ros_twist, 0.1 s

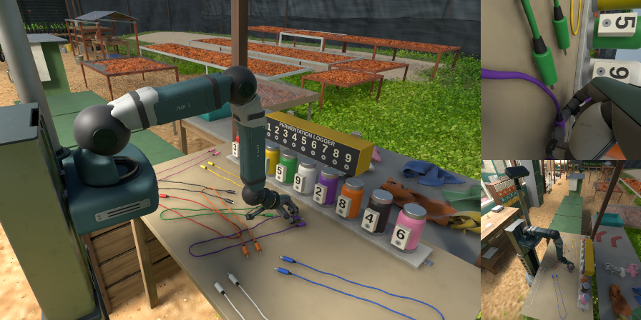R 627 -57 862, 47 -55 -69, 77 64 1, 0, tips 17 34 106, 18 59 108, 5 40 64. Base. Camera 5 -672 1540, 46 76 -46, 85 -52 0

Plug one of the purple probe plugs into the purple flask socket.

twist: {linear: {x: 0.010, y: 0.003, z: 0.081}, angular: {x: -0.10, y: 0.03, z: 0.09}}
gripper: {position: 0.000}
thumb: {thumb_x: 0.000, thumb_y: 0.000, thumb_z: 0.000}
index: {index_x: 0.000, index_y: 0.000, index_z: 0.000}
middle: {middle_x: 0.000, middle_y: 0.000, middle_z: 0.000}
cmd_vel: {linear: {x: 0.000, y: 0.000}, angular: {z: 0.00}}
